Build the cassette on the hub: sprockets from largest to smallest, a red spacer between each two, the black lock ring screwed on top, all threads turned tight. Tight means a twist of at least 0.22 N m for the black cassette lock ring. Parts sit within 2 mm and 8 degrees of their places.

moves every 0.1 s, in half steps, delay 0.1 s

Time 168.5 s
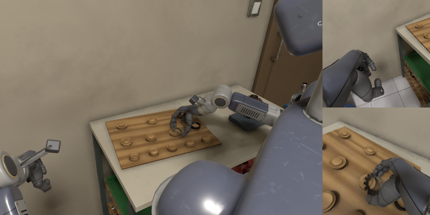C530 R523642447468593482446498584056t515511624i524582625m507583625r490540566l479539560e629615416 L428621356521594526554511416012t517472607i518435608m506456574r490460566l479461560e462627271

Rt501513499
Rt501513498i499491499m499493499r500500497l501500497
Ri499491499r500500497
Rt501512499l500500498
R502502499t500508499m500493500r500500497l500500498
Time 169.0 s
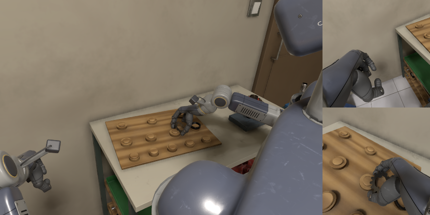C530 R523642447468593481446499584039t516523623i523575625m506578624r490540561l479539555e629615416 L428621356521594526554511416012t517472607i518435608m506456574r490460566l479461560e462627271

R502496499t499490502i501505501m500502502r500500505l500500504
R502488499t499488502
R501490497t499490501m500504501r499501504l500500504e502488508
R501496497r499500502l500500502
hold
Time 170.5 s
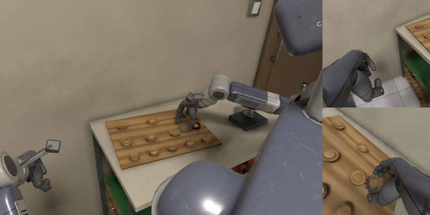C530 R530635449492600496447499585049t515514624i524579626m506579626r490540566l479539560e626603424 L428621356521594526554511416012t517472607i518435608m506456574r490460566l479461560e462627271

R517500503506500488500e497480508
R512500501502500495500e499492503
Re496496502
hold
hold
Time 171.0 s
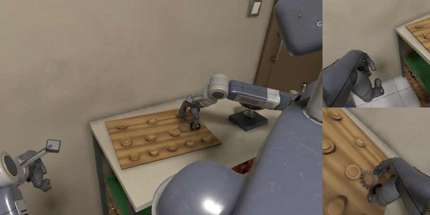C530 R534635450500600500447500585049t515514624i524579626m506579626r490540566l479539560e626598426 L428621356521594526554511416012t517472607i518435608m506456574r490460566l479461560e462627271

hold
Rt500499500i499503500m500498499
Rt500492501i497510501m499484492
Rt500483501i496518501m499473477
Rt501481500i494519499m500469462
Rt500483498i494516497m501480459
Rt500488497
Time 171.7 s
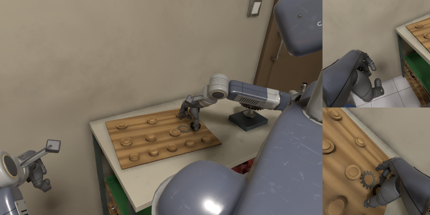C530 R533635450500600500447500585061t515497625i518599626m505547595r490540566l479539560e626598426 L428621356521594526554511416012t517472607i518435608m506456574r490460566l479461560e462627271

Rt500493498m501499489
Rm500500496
hold
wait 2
R501506497t500506502i500498501
R501510497t500515501i500490501
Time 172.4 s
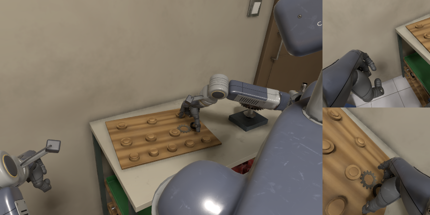C530 R533635450500600500447500585071t515488623i515605624m506544575r490540566l479539560e626598426 L428621356521594526554511416012t517472607i518435608m506456574r490460566l479461560e462627271

R502512499t500516499i500488501
R502512499i500488499
R502514499t500508493i500488490
R502514499t501511486i501486483
R502512499t501510485i501489484
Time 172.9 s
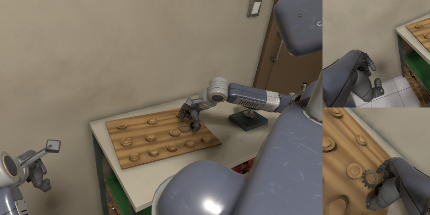C530 R533638450500600500447500585042t515508620i515585620m506544575r490540566l479539560e626600426 L428621356521594526554511416012t517472607i518435608m506456574r490460566l479461560e462627271

R500508500t501511489i501490491
R502506499t501511495i501490498
Ri501488500
Rt500506499i500499499
Rt500506498i501494497m500500498r500500498l500500498
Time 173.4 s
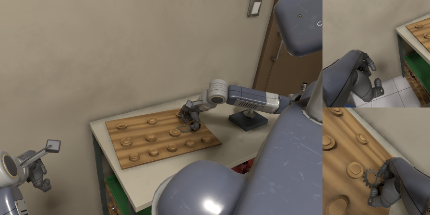C530 R534639450500600500447500585016t517524607i517567608m506544575r490540566l479539560e626601425 L428621356521594526554511416012t517472607i518435608m506456574r490460566l479461560e462627271

Rt500501500i500497500m500500499r500500501l501500500
Rm500500501r500500501l500500501
Rt501501501m500500501r500500501l500500501
Rt500501500i500498500
Rt501510497i502490496m500500498r500500498l500501498
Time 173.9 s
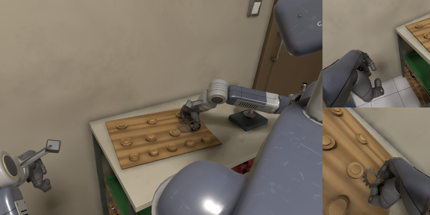C530 R533639450500600500447500585012t517527607i518565608m506543574r490540566l479539560e626601425 L428621356521594526554511416012t517472607i518435608m506456574r490460566l479461560e462627271

R502508499500494500500t500502500i500499500m500501500r500500499l501500500
R503518501501484502500t500505499i500497499m500500499r500500499l501500499
R503526501501480502500t500497501i499505502m500500501r500500501l500500501
R504530500500482500500
R504528500500488500500t500497501m500500501e508502494
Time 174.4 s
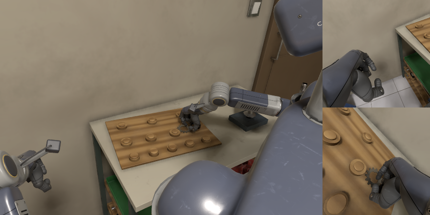C530 R534643450500600500438500578006t518532606i518562607m506543573r490540565l479539559e628603423 L428621356521594526554511416012t517472607i518435608m506456574r490460566l479461560e462627271

R502522499
R502512499
R502504499500500500500
R502502499
hold
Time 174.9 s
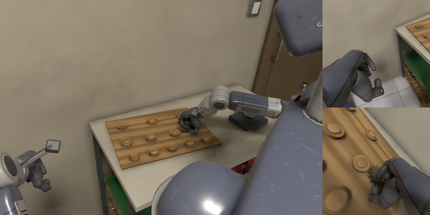C530 R534647450500600500435500576009t518530606i518564608m506544574r490540566l478539560e630604422 L428621356521594526554511416012t517472607i518435608m506456574r490460566l479461560e462627271

hold
Rm500500501
R502504499
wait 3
Rt500501500i500499500
Rt500505500i501495500
hold
Ri501495500
Rt500502500i500495500
Ri500495500
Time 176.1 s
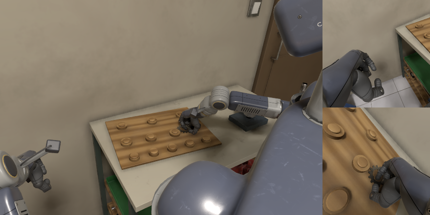C530 R534647450500600500435500576002t518534606i519559608m506543574r490540566l478539560e630604422 L428621356521594526554511416012t517472607i518435608m506456574r490460566l479461560e462627271

Rt500502500i500495500
R502504499t500499499i500499499
Rt501502497i501498498m500500498r500500498l501500498
Rm500500497r500500497
Rt500504498i500497499m500500497l501500497
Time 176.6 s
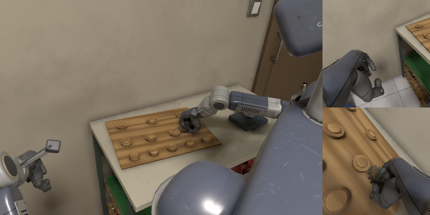C530 R534647450500600500435500576001t518534606i519556607m506543574r490540566l478539559e630604422 L428621356521594526554511416012t517472607i518435608m506456574r490460566l479461560e462627271

Rt500503499m500500497r500500497
R501504497i500498500m500500497r500500497l500500498
Rm500500497l500500498
Rt500504498i500497499m500500497r500501498l500500498
Rm500500497r500501498l500501498
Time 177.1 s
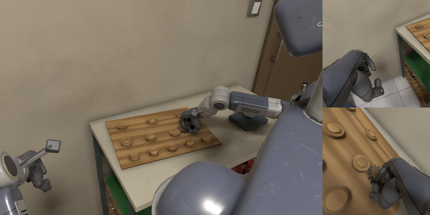C530 R534647450499600500435500576000t518535606i519556607m506544569r490540561l479539555e630604422 L428621356521594526554511416012t517472607i518435608m506456574r490460566l479461560e462627271

Rt501505498i501496499m500500497r500501497l501501498
Rt501506497i501495498m500500497l501501498
R500502500r500501498l500501498
R496500502t501507497m500501498r500501498
R494500505t501506497i501494497l500501499
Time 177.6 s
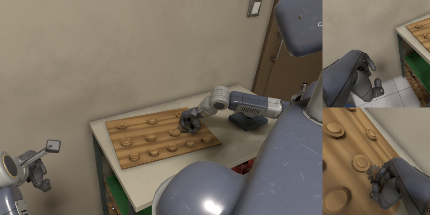C530 R534647450500600500435500576000t518537605i519553606m506544564r490541558l479541552e630604422 L428621356521594526554511416012t517472607i518435608m506456574r490460566l479461560e462627271

R493498508t500502500i500497500m500501499r499501499l500501499
R493492508t499500502i500499502m500499511r500498509l501498508
R497490504t499501502
Rt500503501r500499508
Rt500504500
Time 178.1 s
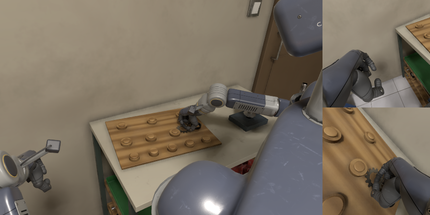C530 R532646452500600500435500576000t517539606i519552608m507543573r490540565l479539559e628603423 L428621356521594526554511416012t517472607i518435608m506456574r490460566l479461560e462627271

Rt500500499
R500496500500504500500t500498499i500501499
R499488503500508500500t500494501i499506500
R495490509500518500500t500491502i498511500
R493496512500526500500t500492502i498511500
R490500516500530500500
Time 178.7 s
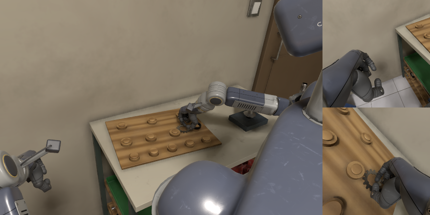C530 R532644453500600500440500580000t517535607i519557608m507543574r490540566l479539560e626603425 L428621356521594526554511416012t517472607i518435608m506456574r490460566l479461560e462627271

R491500518500532500500t500498499
R491500518502532499500
R491502518502530499500e466492516
R493506512500520500500
R497508508500510500500
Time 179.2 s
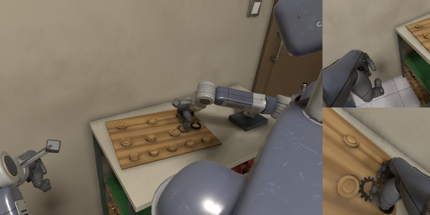C530 R529644458500600500466500594009t517530607i518564608m507543574r490540566l479539560e616603428 L428621356521594526554511416012t517472607i518435608m506456574r490460566l479461560e462627271

R499508503
hold
hold
R502504499
R502508499
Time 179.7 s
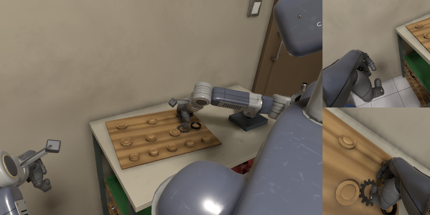C530 R528645459500600500471500596009t517530607i518564608m507543574r490540566l479539560e615603429 L428621356521594526554511416012t517472607i518435608m506456574r490460566l479461560e462627271

R502510499
R501510497
R501510497
R502508499
hold
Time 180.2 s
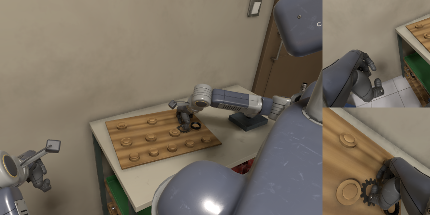C530 R528647459500600500471500596009t517530607i518564608m507543574r490540566l479539560e615605428 L428621356521594526554511416012t517472607i518435608m506456574r490460566l479461560e462627271

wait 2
R501502497
R501504497
R502506499
R502506499
Ri500500501
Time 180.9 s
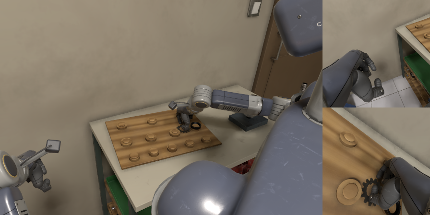C530 R528648459500600500470500596009t517530606i518564607m507543574r490540566l479539560e615605428 L428621356521594526554511416012t517472607i518435608m506456574r490460566l479461560e462627271

R502506499
hold
Ri500500501
hold
hold
Rt500505500i500495501
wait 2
Rt500502500i500495500
R503504496i501495500
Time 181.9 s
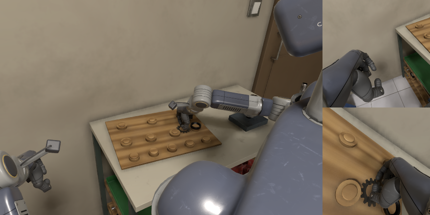C530 R528648460500600500471500596002t517534606i518560608m507543574r490540566l479539560e615605428 L428621356521594526554511416012t517472607i518435608m506456574r490460566l479461560e462627271

Rt500501500
Rt500499499i500500499
Rt500502498i500498499m500500498r500500499l500500499
Rt501504497i501496498m500500497r500500497l500500497
R502504499t501505497i501496498m500500497
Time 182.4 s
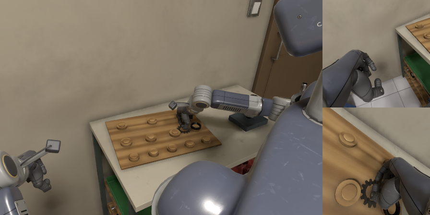C530 R528648459500600500471500596001t517534606i519557607m507543574r490540566l479539560e615605428 L428621356521594526554511416012t517472607i518435608m506456574r490460566l479461560e462627271

R502506499t501506497i501495498m500500497r500500497
Rm500500497r500500497l501500498
Rm500500497l501501498
Rm500500497r500500497l501501498
Rm500500497r500500497l500500498
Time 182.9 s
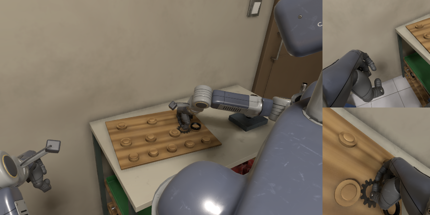C530 R528648459500600500471500596001t518534606i519557607m507543569r490540561l479540556e615605428 L428621356521594526554511416012t517472607i518435608m506456574r490460566l479461560e462627271

hold
Rm500500497r500501497l500500498
R502504499
hold
Rm500501498r499501499l500501499
hold
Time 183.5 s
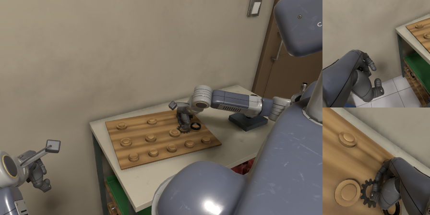C530 R528648459500600500470500596001t518534606i519557607m507544563r490541557l479541552e615605428 L428621356521594526554511416012t517472607i518435608m506456574r490460566l479461560e462627271

hold
R502500499r500502499l500501499
R502498499
R498494501
R495490503
R496486502
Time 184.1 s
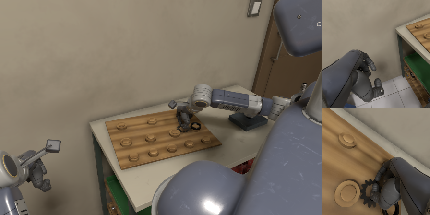C530 R528647460500600500470500596001t518534606i519557607m507545563r490543556l478542551e615605428 L428621356521594526554511416012t517472607i518435608m506456574r490460566l479461560e462627271

R500484500
R502480499
R499480498
R495484494500496500500
R489488485500490500500
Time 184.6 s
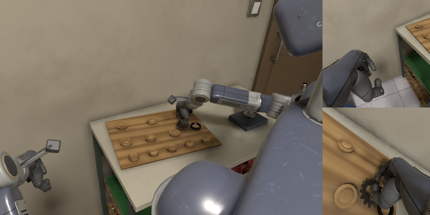C530 R527642460500600500470500595001t518534606i519557607m507545563r490543556l478542551e613603430 L428621356521594526554511416012t517472607i518435608m506456574r490460566l479461560e462627271

R481492478500480500500
R474498475500472500500e497492504
R471502472501468502500e497492504
R473502471501468502500
R474500473500472500500
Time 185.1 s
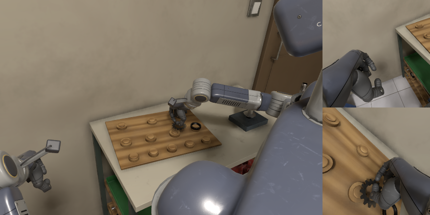C530 R520640453500600500449500586001t518534606i519557607m507545563r490543556l478542551e613601430 L428621356521594526554511416012t517472607i518435608m506456574r490460566l479461560e462627271

R477502475500474500500
R485508483500482500500
R493512490498490501500
R498512496
R502510499
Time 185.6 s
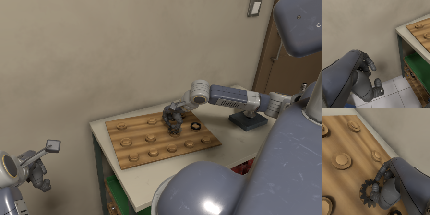C530 R515642449500600500435500576001t518534606i519557607m507545563r490543556l478542551e611602430 L428621356521594526554511416012t517472607i518435608m506456574r490460566l479461560e462627271

R502506499
hold
hold
R502504499501500502500t502512494i502489494m500500501r500499501l501499501
R502506499500500504500t502519489i503483489
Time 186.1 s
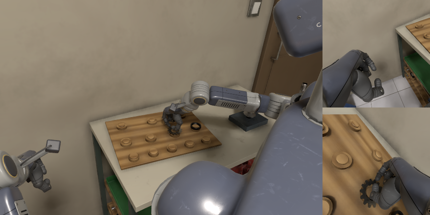C530 R515642449500600500435500576001t518534606i519557607m507545563r490543556l478542551e611603430 L428621356521594526554511416012t517472607i518435608m506456574r490460566l479461560e462627271

R502508499500500504500t503522486i503481486
R502506499t502517490i500484489
R502504499501500502500t502506497i501494497
Rt501499500i501500500
Rt501497500i501502500
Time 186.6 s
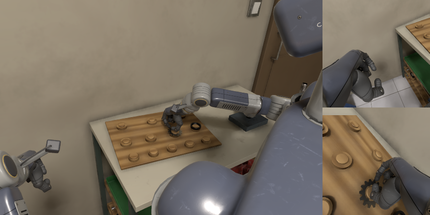C530 R515643449497600500435498576001t518534607i521556608m507545564r490542557l479541552e613604429 L428621356521594526554511416012t517472607i518435608m506456574r490460566l479461560e462627271

Rt501496500i501504500
Ri501504500
Rt500496500
Rt500497501
R501500497t500497501
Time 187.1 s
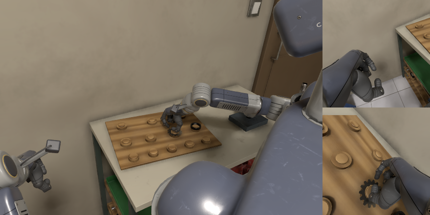C530 R515644449497600500435498576007t519531606i522560608m507545564r490542557l479541552e613605429 L428621356521594526554511416012t517472607i518435608m506456574r490460566l479461560e462627271

R501492497500502500500
R503484496500508500500
R505484496500520500500t499502500i498502500m500499504r500499502l500499502e486486509
R507486492502530499500m500500506r500499504l500499504e478486510
R509490487502534499500i497502500m500500506l500499503e473492508
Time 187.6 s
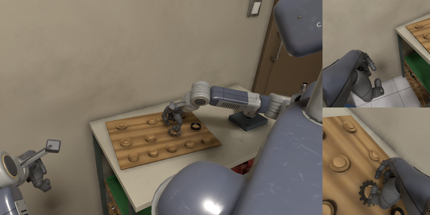C530 R516641448497600500443498582008t518530607i521561608m507544566r490542558l478540553e611603430 L428621356521594526554511416012t517472607i518435608m506456574r490460566l479461560e462627271

R508492485499536498500m500500506r500497504l501498503
R511492486499536498500m500499505r500499505l501499503
R511492486501534497500i499500500
R509494487501528497500r500501503
R508494489501520497500l500500501
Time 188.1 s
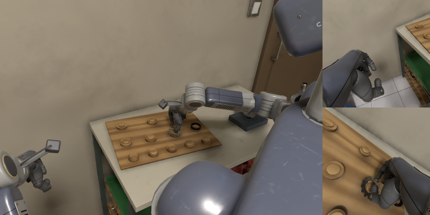C530 R518638445499600501473498596007t518531607i518562608m507543574r490540565l479539558e604603432 L428621356521594526554511416012t517472607i518435608m506456574r490460566l479461560e462627271

Rl500500501
R504500498500502500500l500500501
hold
R502502499
hold
Rt500497504i500504505m499500504
Rt500486514i500517516m498505523
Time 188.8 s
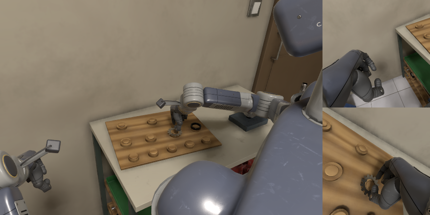C530 R519637444500600501479499598007t518531607i518562608m507543574r490540566l479539559e601602432 L428621356521594526554511416012t517472607i518435608m506456574r490460566l479461560e462627271

Rt500472518i502532518m498528544
Rt499463512i506537510m500552545
Ri504523501m502553528
Rt498485499i504511498m501538508
Rt498494498m501519500
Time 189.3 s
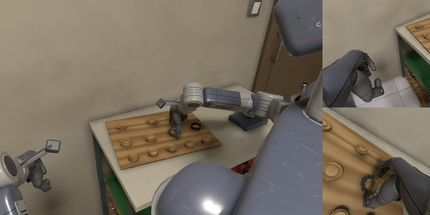C530 R519637444500600501479499598086t517494625i522603625m505588625r490540566l479539559e601603432 L428621356521594526554511416012t517472607i518435608m506456574r490460566l479461560e462627271

hold
Rt499504501i500496501m500496500
R502504499500498500500t500513501i500488501m500489500
R502506499t500516501i500489500m500488500
R502508499500496500500m500489500
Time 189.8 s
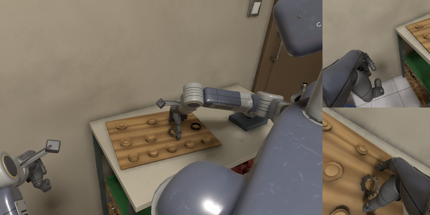C530 R519637444500600501479499598091t515493624i523599627m506600626r490540566l479539559e601603432 L428621356521594526554511416012t517472607i518435608m506456574r490460566l479461560e462627271

R502510499500494500500t500503500i500493499m500495500
R502510499500494500500t500503500i500496500m500495500
R502508499500494500500t500503500i501500500m500500499
R502508499t500511500i500499500m500497500r500500499e505494502
R502510499t500501500i500498500m500497500r500500501
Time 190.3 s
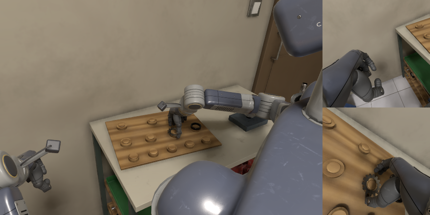C530 R519639444500600501474499597068t515506625i524588626m506589625r490540566l479539559e603604431 L428621356521594526554511416012t517472607i518435608m506456574r490460566l479461560e462627271

R502508499t500507500i499495500m500495500r500500499
R502508499t500496500i500499500m500498500r500500501
R503508501
R503508501m500501500
R502506499
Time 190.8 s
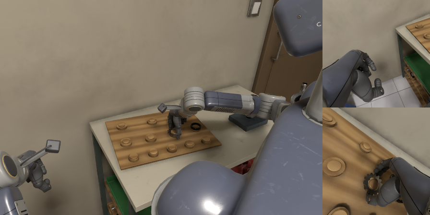C530 R519641444500600501474499596062t515509625i523586625m506586625r490540566l479539559e603604431 L428621356521594526554511416012t517472607i518435608m506456574r490460566l479461560e462627271

hold
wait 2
Rt500504500i500496500m500496500
Ri500495500m500495500
Rt500504500m500495500
Rt500504500i500496500m500496500
